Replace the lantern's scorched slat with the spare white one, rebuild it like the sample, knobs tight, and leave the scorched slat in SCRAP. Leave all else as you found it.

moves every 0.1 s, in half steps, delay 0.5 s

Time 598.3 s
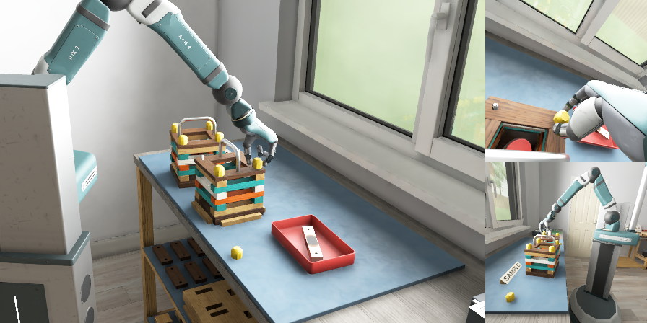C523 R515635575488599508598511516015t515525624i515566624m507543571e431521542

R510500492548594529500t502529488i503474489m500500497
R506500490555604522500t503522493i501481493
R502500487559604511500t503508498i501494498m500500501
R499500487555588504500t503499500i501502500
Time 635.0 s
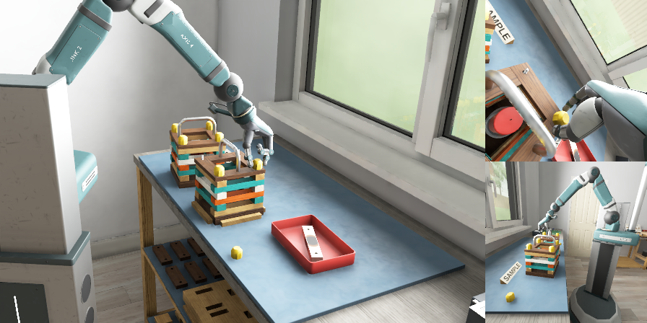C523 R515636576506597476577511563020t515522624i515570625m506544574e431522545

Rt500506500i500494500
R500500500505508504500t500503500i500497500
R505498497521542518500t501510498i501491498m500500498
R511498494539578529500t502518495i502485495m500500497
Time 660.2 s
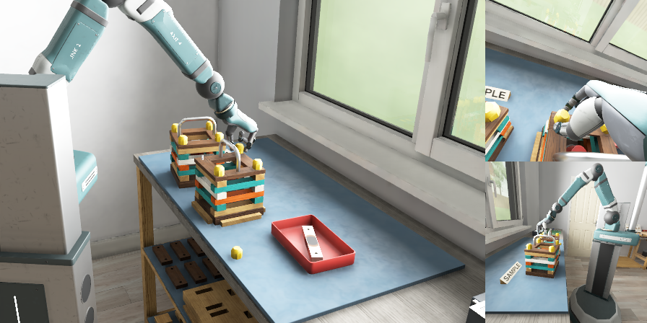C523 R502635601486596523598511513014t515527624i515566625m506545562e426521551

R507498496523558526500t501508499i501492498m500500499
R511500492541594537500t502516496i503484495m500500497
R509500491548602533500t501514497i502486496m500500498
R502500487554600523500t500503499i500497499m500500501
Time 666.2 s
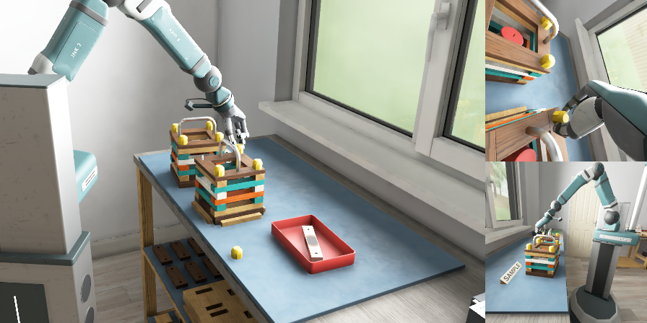C523 R501635602519595475553511584013t515526625i515565626m506544574e424521553

R501500497511518503500t501496500i499504500m500500502
R502498508467444493500t501497500
R500498512446406481500
R494498510449398473500t501506500i500496501m500500501
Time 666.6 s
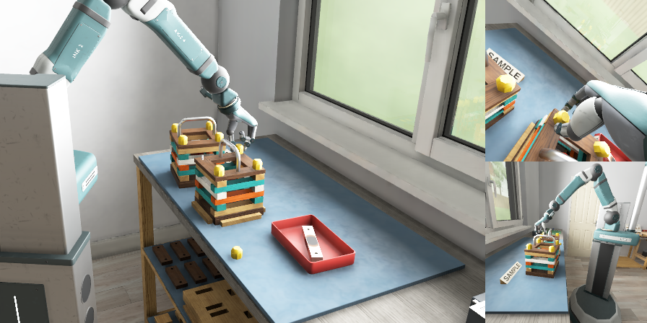C523 R502635601486599507594511533012t513527624i517564624m506544571e427522552

R489498508455400463500i500492501
R488500507464414463500t501507500i500497501
R497502504493482492500t500505499i500496499
R508500498523558526500t500512497i501489496m500500498
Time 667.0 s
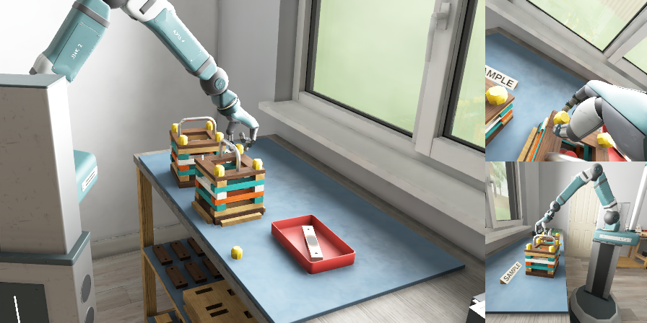C523 R502635601486599505593511536017t514523624i516567625m506544573e426521551

R512500493541594537500t501517495i502484494m500500497
R508502489548602533500t501511497i501491497m500500498
R504502486554602523500t501504499i501498500m500500501
R501502486551586513500t501498500i500502501
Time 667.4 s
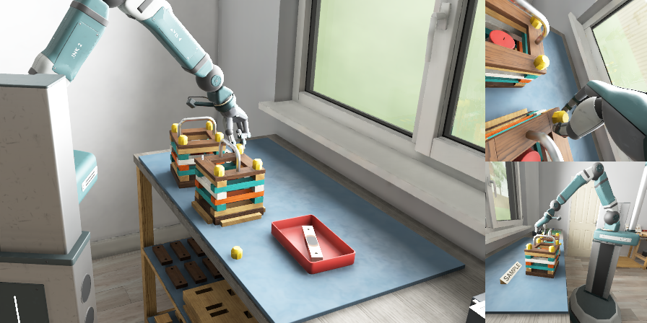C523 R501635602516596476556511582013t515526625i515565626m506544574e425521553

R501500497510516501500t501496500i500504500m500500502
R502498508466444491500t501495500i500506500
R500498512446408481500
R494498510449398473500t501507500i500495500
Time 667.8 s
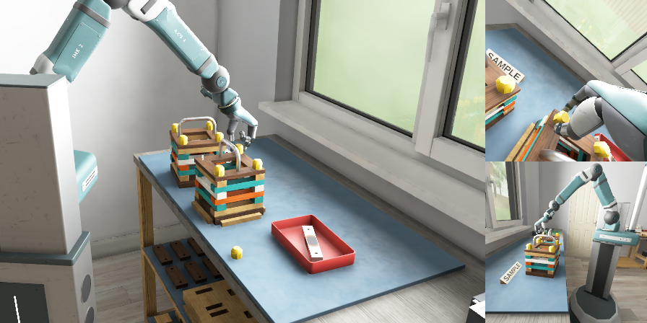C523 R502635601485599508594511533012t514527625i515564625m506544572e427522552

R490498510453398464500t501510500i500494500
R489500508464414463500t501507500i500493500
R497502504493482492500t500502499i500497499
R507500496523558526500t500510497i501490497m500500499
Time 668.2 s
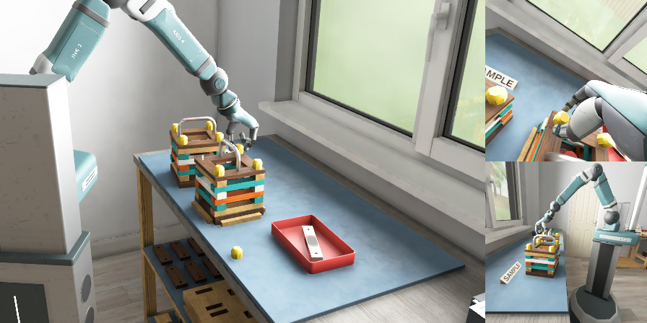C523 R502635601486599505593511536019t514522625i516569626m506544574e426521551

R511502492541594537500t500518495i502484495m500500497
R508500489548602533500t501513497i502489497m500500498
R504502486554602523500t500504499i500497499m500499500
R501502486551586513500t501498500i500502500m500500502
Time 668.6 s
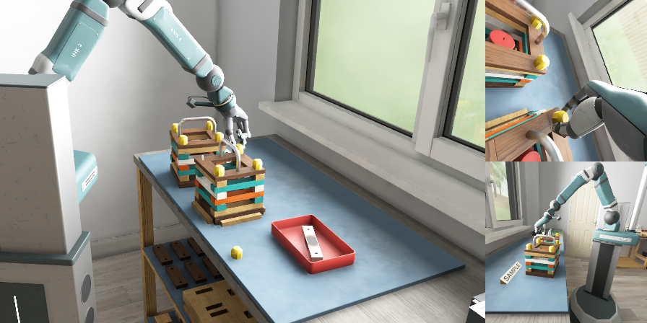C523 R501634602517596476556511582014t516526625i515565626m506544574e425521553

R500500496510516501500t501496500i499505500
R501498506466444491500t501495500i500505500
R501498513447408483500t500497500
R495498512449398473500t500507500i500495500
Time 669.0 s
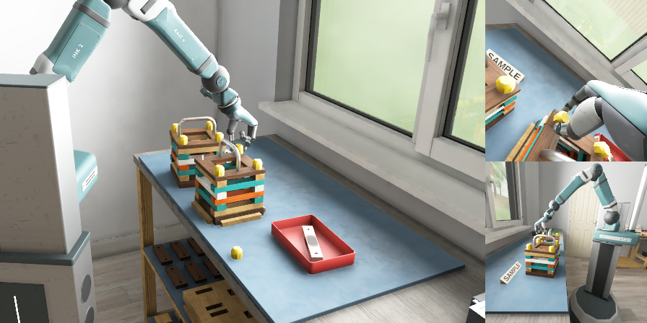C523 R502635601485599507594511533012t514527625i516564625m506544572e427522552

R490498510455398463500t500511500i499495500
R488500507464414463500t500507500i499495500
R497500504493482492500t500503499
R508500498523556526500t500509497i502490497m500499499
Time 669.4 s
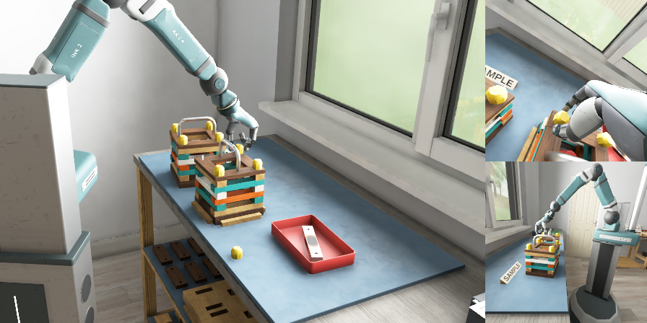C523 R502635601486599505593511536019t515522625i516569625m506544574e426521551

R512502493541594537500t501518495i503483495m500500497
R508500489548602533500t502516496i502486496m500500498
R502500487554602523500t502505499i500497499m500501500
R500502488551586513500t502498501i499503501m500500502
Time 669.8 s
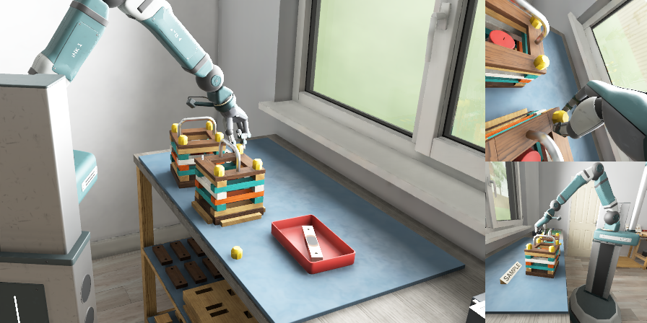C523 R501634602516596476556511582014t515527625i515566626m506544574e425521553

R501500497510518501500t502496500i499505500
R501498506466444491500t502495500i500506500
R500498512446406481500
R495500512449398473500t501499500i500504500
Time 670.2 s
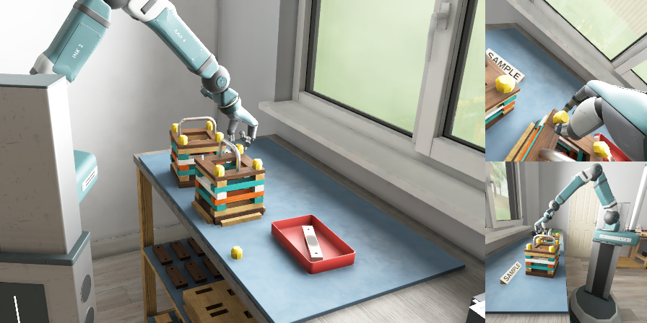C523 R502635601485599507594512533012t512527624i515563625m506544572e427522552

R490500510455398463500i500501500
R486502508462408459500t501502500
R491502505476442472500i500499500
R496500502
